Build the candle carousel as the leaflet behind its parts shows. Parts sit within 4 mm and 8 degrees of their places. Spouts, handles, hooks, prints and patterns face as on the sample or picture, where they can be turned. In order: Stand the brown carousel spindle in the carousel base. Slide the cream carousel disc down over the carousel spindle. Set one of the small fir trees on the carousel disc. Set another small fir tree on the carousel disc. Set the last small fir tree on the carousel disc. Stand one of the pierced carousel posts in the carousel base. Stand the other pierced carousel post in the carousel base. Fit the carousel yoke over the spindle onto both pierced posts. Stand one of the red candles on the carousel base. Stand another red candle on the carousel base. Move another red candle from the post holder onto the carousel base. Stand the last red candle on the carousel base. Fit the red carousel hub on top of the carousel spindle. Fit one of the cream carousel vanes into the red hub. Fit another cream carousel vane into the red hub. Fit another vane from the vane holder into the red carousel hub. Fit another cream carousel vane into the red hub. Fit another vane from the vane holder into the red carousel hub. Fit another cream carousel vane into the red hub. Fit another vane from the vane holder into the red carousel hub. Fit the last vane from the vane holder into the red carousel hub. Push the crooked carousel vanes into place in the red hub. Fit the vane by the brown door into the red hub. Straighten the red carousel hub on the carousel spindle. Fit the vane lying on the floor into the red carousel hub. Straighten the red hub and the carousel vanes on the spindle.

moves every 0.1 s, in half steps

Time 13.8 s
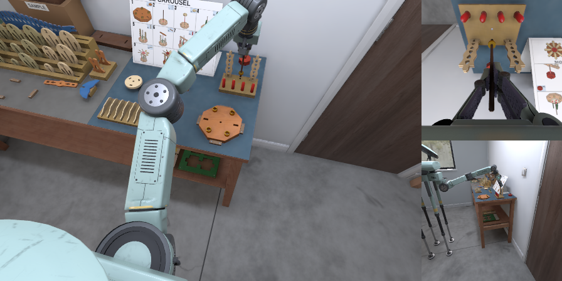C559 R537628427511590541403500525006e474599337

R468438433
R464458413
R463480405
R464500400
R462508397e408498475
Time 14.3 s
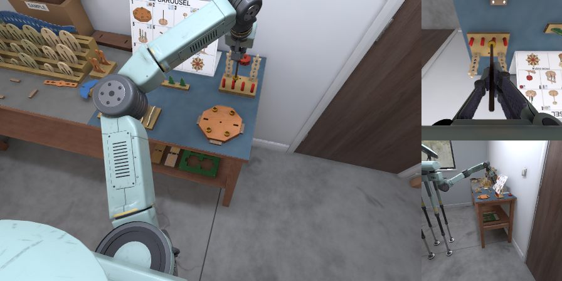C559 R528619406510590542403500525006e450592332

R463512398e419504476
R461514399
R461518399
R462524403
R467532416
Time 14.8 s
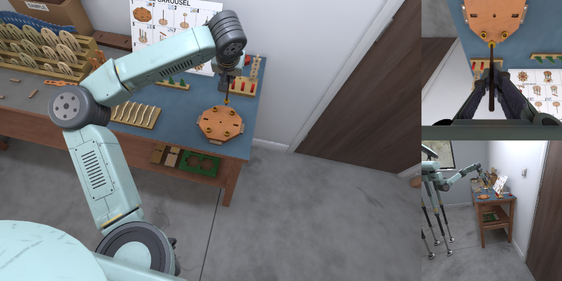C559 R518623379510590542403500525006e430593325

R475536437
R486536463
R495528485
R499518496
hold
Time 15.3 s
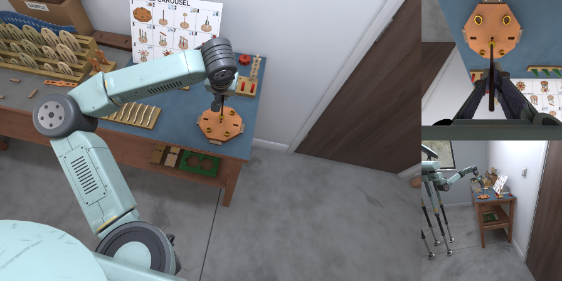C559 R515630370510591541403500525006e424595322

R500502500
hold
R500502500
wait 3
R500502500
R499504498
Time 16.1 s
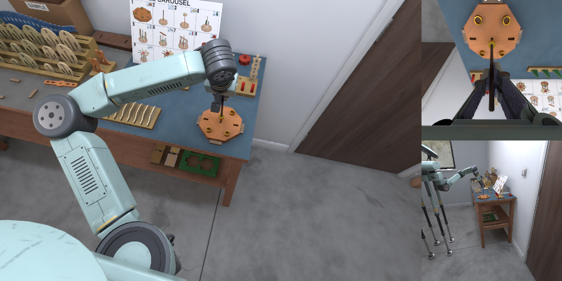C559 R515631370510591541403500525006e423596322

R499508498
R497508499
R497510499
R500510500
R500510500
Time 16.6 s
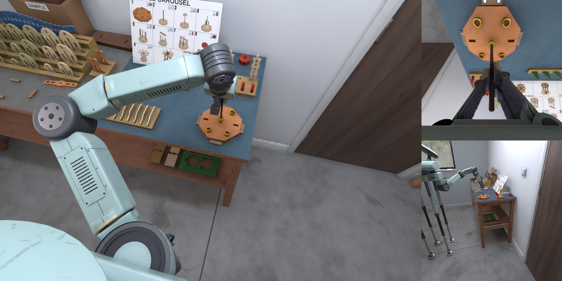C559 R514633370510591541403500525006e423597322

R500510500
R500510500
R500510500
R500510500
R500510500
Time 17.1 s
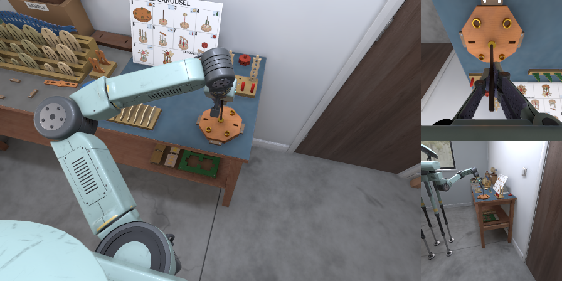C559 R515636370510591541403500525006e422598322

R500508500
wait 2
R500500500
hold
R500500500500500500517
hold
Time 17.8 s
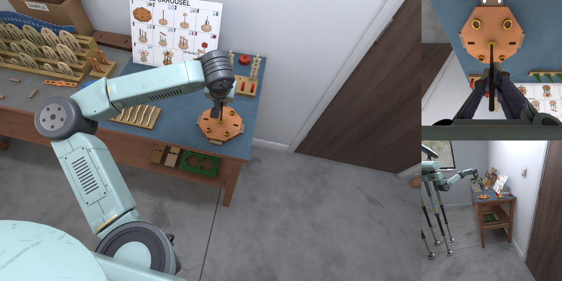C559 R515637370510591541403500525006e422598322

hold
hold
hold
hold
hold
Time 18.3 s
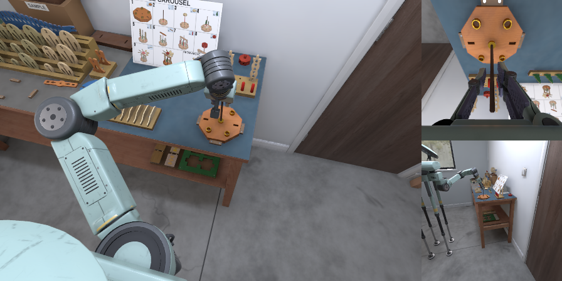C559 R515637370510591541403500525023e422598322

hold
R496496489
R493492473
R490486455
R483484447500500500540
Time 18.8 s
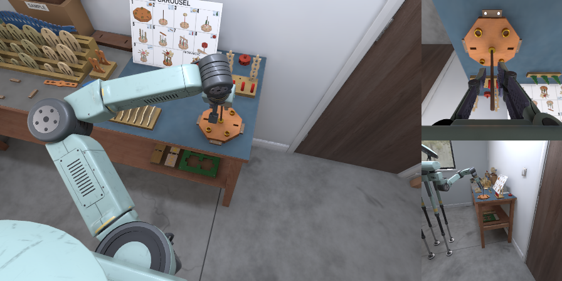C559 R513635363511590541403500525023e420597320

R460490467500500500540
R437498495500498500540
R421508530502496499540
R414514553504494499540
R411520564504492499540
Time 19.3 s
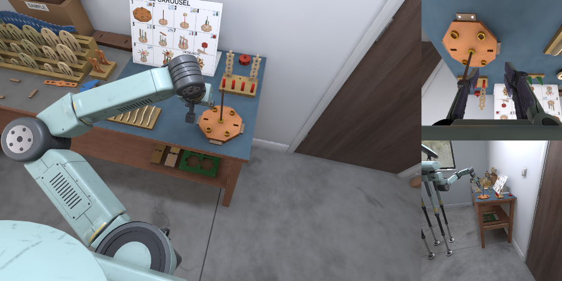C559 R495636368510589544402500522056e408601311

R410520567504492501540e459538469
R410518567504490501534e466536473
R411518564506490500500
R410518565506492500500
R408518567506492500500
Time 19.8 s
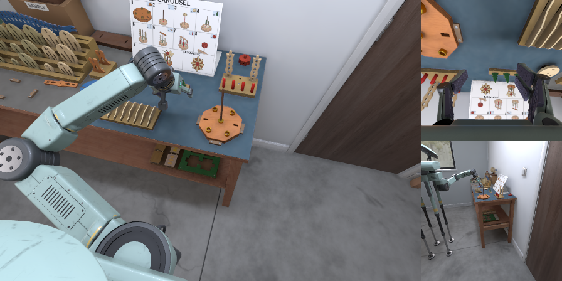C559 R471641385507587548401500514094e398610303

R412518566506490498500
R410520567506490500500
R410518565506492500500
R410516565506492500500
R410516567506490500500
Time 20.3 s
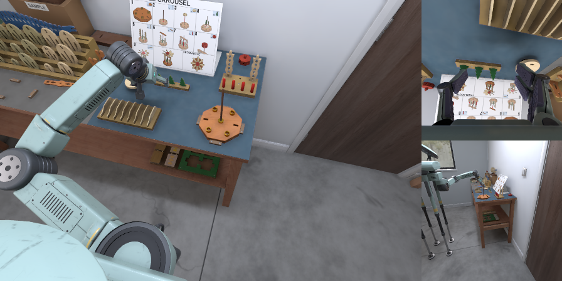C559 R447646403504585552400500507094e395616299

R410518567506490500500e499524503
R410518567506490500500e502524508
R413518564506492500500
R424522556504494501500
R436526548504496501500
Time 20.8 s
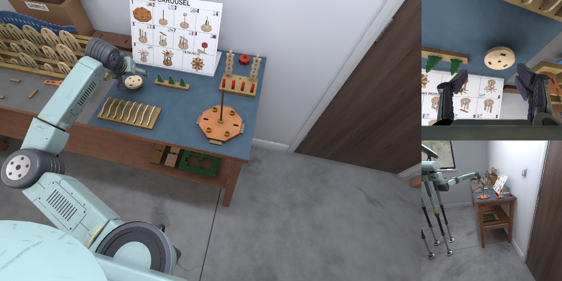C559 R425652419500583555400500500094e395621301

R465528528
R487526513
R501514504
R501506502
R500502500
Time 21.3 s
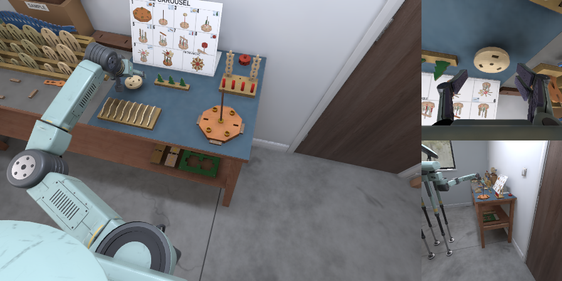C559 R421656422500583556400500499094e396624302

hold
hold
R500506500
R499512498
R499518498
R501522497
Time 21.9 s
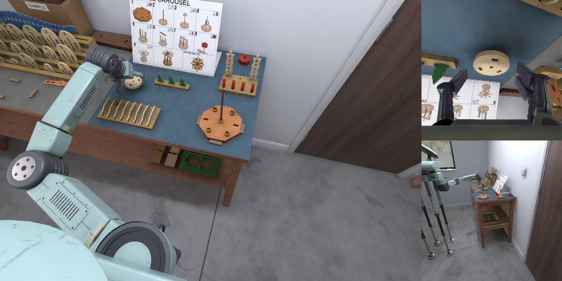C559 R421658421500582557400500499094e395625302

R502522499
R500516500
R500508500
R500504500
hold
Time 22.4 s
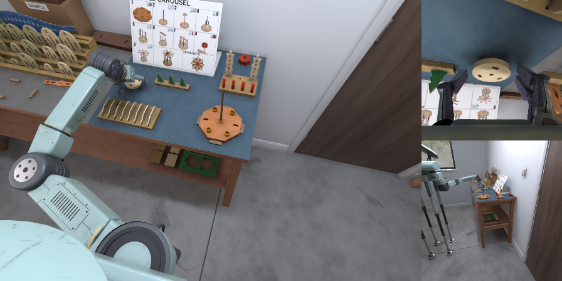C559 R421662421500582557400500499094e395627301

R500502500500500500471
hold
hold
hold
hold
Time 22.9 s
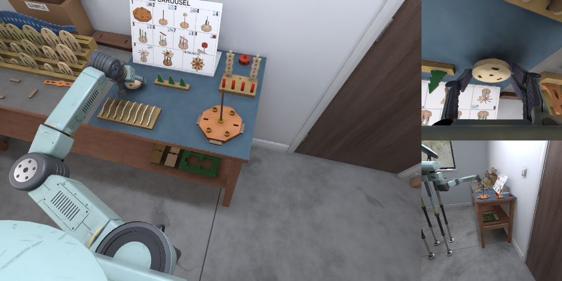C559 R421662421500582557400500499074e395627301

hold
hold
hold
R500500500500500500490
hold
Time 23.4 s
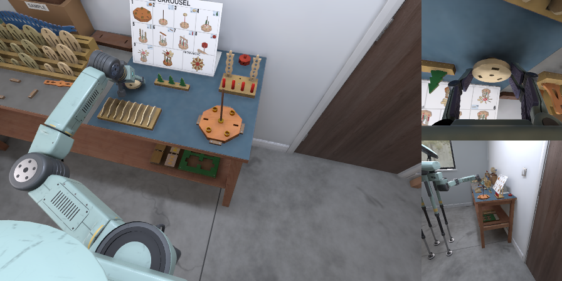C559 R421662421500583557400500499073e395627301

hold
hold
R502488499
R506474498
R524460488
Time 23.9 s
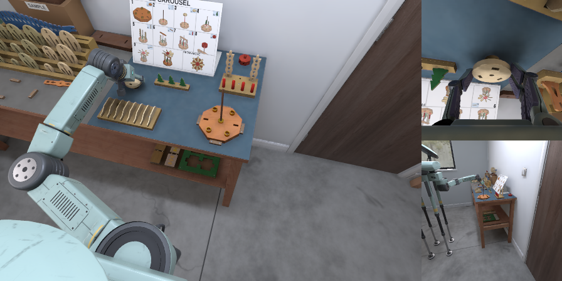C559 R422660421500582557400500499072e395626302

R543452476
R564448463e499476498
R576450457
R584452454
R584452454
